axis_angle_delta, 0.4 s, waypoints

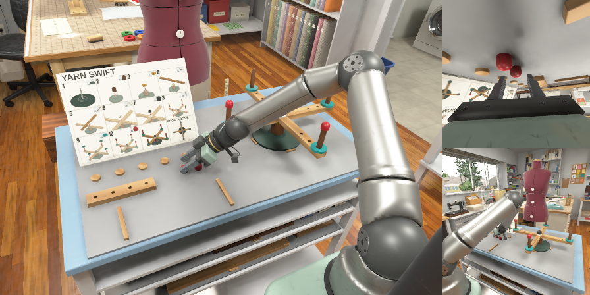R 604 209 39, 28 69 -67, -92 38 0, 46. Base. Camera -119 446 714, 70 -36 -62, -42 -91 5

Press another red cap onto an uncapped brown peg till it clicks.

position: 0.0 0.0 -1.6; rotation: 0.70 -0.70 0.11 0.3; gripper: 0.6
